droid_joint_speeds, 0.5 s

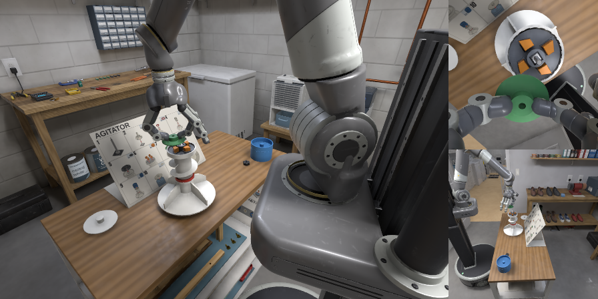R joints -22 14 -41 120 -6 60 106, 475 -116 290, -3 -2 -100, -83 -55 3, 22, tips 0 -25 157, 30 94 177, 0 20 160, -30 94 176. Torso joints 795. Base. Camera 104 422 605, 31 -81 -49, -94 -35 -1

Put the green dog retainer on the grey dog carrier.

[0.22, 0.14, -0.01, -0.12, 0.10, 0.03, -0.28, 0.95, 0.000, 0.000, 0.000, 0.000, 0.000, 0.000, 0.000, 0.000, 0.000, 0.000, 0.000, 0.000, 0.000, 0.000, 0.000, 0.000]
